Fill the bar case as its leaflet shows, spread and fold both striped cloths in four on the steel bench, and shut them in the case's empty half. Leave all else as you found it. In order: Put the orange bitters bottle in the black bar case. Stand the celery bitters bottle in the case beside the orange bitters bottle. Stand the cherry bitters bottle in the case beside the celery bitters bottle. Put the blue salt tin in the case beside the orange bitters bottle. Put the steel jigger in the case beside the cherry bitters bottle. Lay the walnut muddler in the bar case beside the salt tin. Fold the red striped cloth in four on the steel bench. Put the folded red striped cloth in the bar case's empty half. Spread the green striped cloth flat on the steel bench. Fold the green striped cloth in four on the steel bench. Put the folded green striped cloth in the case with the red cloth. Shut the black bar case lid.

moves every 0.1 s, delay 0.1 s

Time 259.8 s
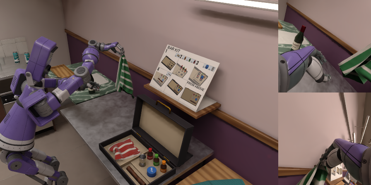C529 R470645666573568495568427496000t513539625i524547625m504551626r488547622e408659600 L419716664591542504505500400045t515483624i521422625m504423625r488422622e330718689

hold
hold
hold
hold
hold
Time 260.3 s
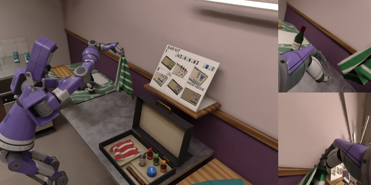C529 R470645666573568495568427496000t513539625i524547625m504551626r488547622e408659600 L419716664591542504505500400045t515483624i521422625m504423625r488422622e330718689

hold
hold
hold
hold
hold
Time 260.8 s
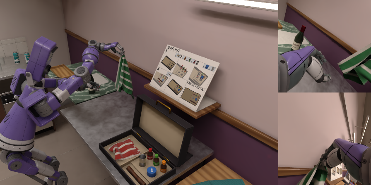C529 R470645666573568495568427496000t513539625i524547625m504551626r488547622e408659600 L419716664591542504505500400045t515483624i521422625m504423625r488422622e330718689

hold
hold
hold
hold
hold
hold
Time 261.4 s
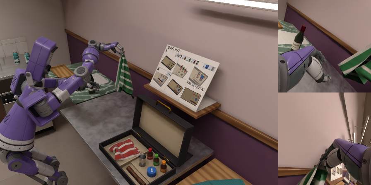C529 R470645666573568495568427496000t513539625i524547625m504551626r488547622e408659600 L419716664591542504505500400045t515483624i521422625m504423625r488422622e330718689

hold
hold
hold
hold
hold
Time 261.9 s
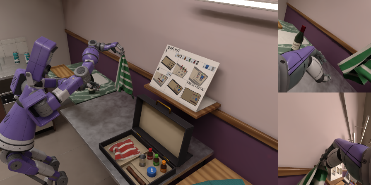C529 R470645666573568495568427496000t513539625i524547625m504551626r488547622e408659600 L419716664591542504505500400045t515483624i521422625m504423625r488422622e330718689

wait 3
L501500501500500499500
L504500505500503499500
L508499510500508498500
L514498517499513497500
L518498521499518497500e468487515
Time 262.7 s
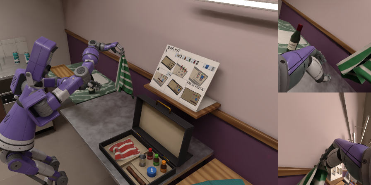C529 R470645666573568495568427496000t513539625i524547625m504551626r488547622e408659600 L422716667592540495495499400045t515483624i521422625m504423625r488422622e324717691

L519498523499520496500e467485515
L519497523498520496500e472486511
L519498524498519496500e479487508
L520497524499519496500
L520498523499520496500
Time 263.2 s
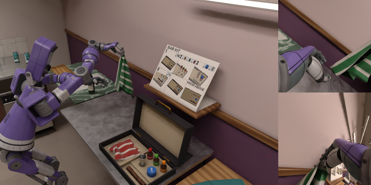C529 R470645666573568495568427496000t513539625i524547625m504551626r488547622e408659600 L433714678587533463461498408045t515483624i521422625m504423625r488422622e312710697

L520497522498520496500
L521499517498518496500
L523500511499514496500
L524502500500508498500
L524505490
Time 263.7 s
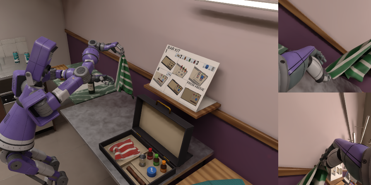C529 R470645666573568495568427496000t513539625i524547625m504551626r488547622e408659600 L444714683575527439437500422045t515483624i521422625m504423625r488422622e318700698

L524508483
L522509483
L518507485
L513506489
L507502495
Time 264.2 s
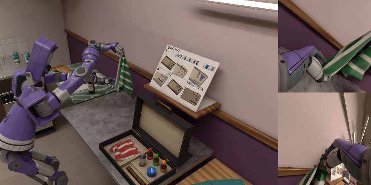C529 R470645666573568495568427496000t513539625i524547625m504551626r488547622e408659600 L454718676574528439437500422045t515483624i521422625m504423625r488422622e328706694

hold
hold
L500500499
Lt500498500i500501500m500501500r500501500
Lt500494500i500505500m500505500r500505500
Lt500495500
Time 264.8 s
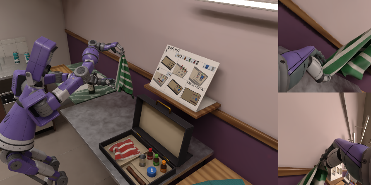C529 R470645666573568495568427496000t513539625i524547625m504551626r488547622e408659600 L455718675575528440437500422044t515482624i521423625m504423625r488422622e329707693

Lt500496500i500505500m500505500r500505500
Lt500497500i500504500m500505500r500506500
Lt500497500i500504500m500505500r500506500
Lt500497500i500504500m500505500r500506500
Lt500497500i500504500m500505500r500506500
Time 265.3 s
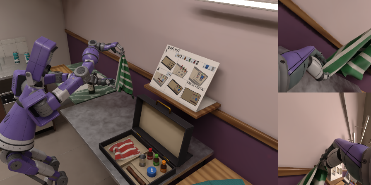C529 R470645666573568495568427496000t513539625i524547625m504551626r488547622e408659600 L455718675575528439437500422030t515476624i521431625m504432625r488431622e329707693

Lt500496500i500504500m500505500r500506500
Li500504500m500505500r500506500
Lt500496500i500505500m500505500r500506500
Lt500496500i500505500m500505500r500506500
Lt500496500i500505500m500505500r500506500
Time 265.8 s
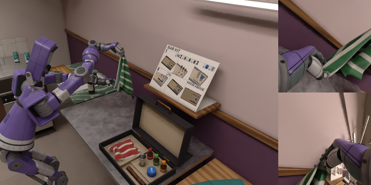C529 R470645666573568495568427496000t513539625i524547625m504551626r488547622e408659600 L455718675575528439437500422018t515471624i521437625m504440626r488441622e329707693

Lt500496500i500505500m500506500r500506500
Lt499496500i500505500m500506500r500506499
Lt499496500i500505500m500506500
Lt500496500i500505500
Lt500495500i500505500m500506500r500504500
